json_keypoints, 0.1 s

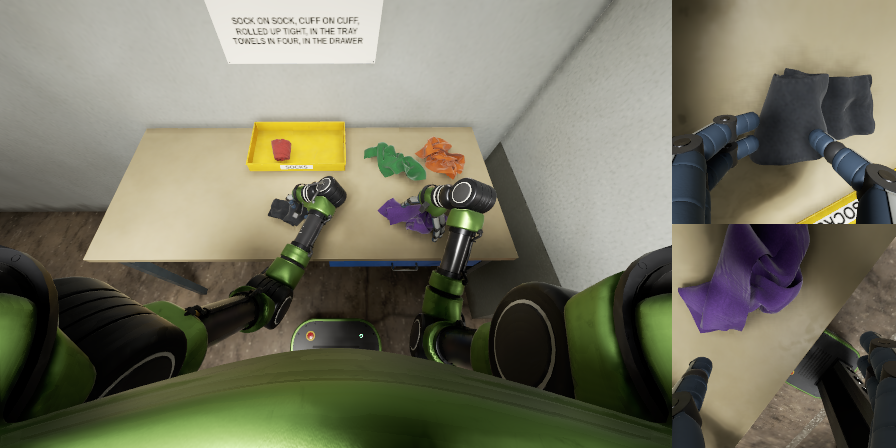R 466 -275 973, 0 0 -100, -79 -61 0, 126, tips 0 -75 145, 12 74 147, -12 74 146. L 559 132 878, 11 25 -96, 41 87 27, 44, tips 0 31 145, 12 -30 147, -12 -30 146. Base. Head 0 63. Camera 97 -1 1674, 45 0 -89, 0 -100 0
{"right": {"points": [466.6, -275.0, 1092.9, 524.4, -230.6, 972.8, 408.4, -319.5, 973.0], "thumb": [0.0, -74.9, 145.3], "index": [11.5, 74.3, 146.6], "middle": [-11.5, 74.1, 146.5]}, "left": {"points": [545.6, 102.4, 993.1, 572.2, 159.7, 886.2, 546.3, 104.3, 869.0], "thumb": [0.0, 30.8, 145.2], "index": [11.5, -29.9, 146.6], "middle": [-11.5, -29.7, 146.4]}, "base": [0.0, 0.0, 0.000], "head": [0.000, 1.100]}

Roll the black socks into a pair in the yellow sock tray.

{"right": {"points": [466.7, -274.9, 1092.9, 524.3, -230.6, 972.7, 408.4, -319.4, 973.1], "thumb": [0.0, -75.1, 145.7], "index": [11.5, 74.2, 146.6], "middle": [-11.5, 74.2, 146.4]}, "left": {"points": [539.8, 95.0, 984.8, 567.2, 154.2, 879.2, 541.4, 99.1, 860.8], "thumb": [0.0, 30.9, 145.2], "index": [11.5, -29.2, 146.5], "middle": [-11.5, -29.9, 146.4]}, "base": [-0.2, 0.0, 0.000], "head": [0.001, 1.099]}
